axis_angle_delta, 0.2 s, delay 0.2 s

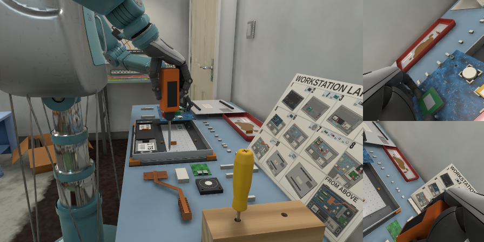R 336 -295 227, 2 0 -100, 97 26 2, 36, tips 15 19 124, 21 70 125, 4 70 125. L 434 136 53, -2 0 -100, -100 3 2, 20, tips 17 -22 107, 17 -69 108, 6 -45 63. Base. Camera 261 -908 348, 16 94 -30, 99 -17 0

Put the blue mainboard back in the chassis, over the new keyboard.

right position: 0.0 0.0 0.1; gripper: 2.1; thumb: 0.3 3.0 -0.8; index: 0.0 -1.9 -0.5; middle: 0.0 -1.1 -0.4
left position: -1.1 -7.7 0.1; rotation: 0.12 0.25 -0.96 0.8; gripper: 0.4; thumb: 0.1 -1.9 -0.8; index: 0.3 1.7 -0.8; middle: 0.0 0.0 0.0
base: 0.0 0.0 0.0
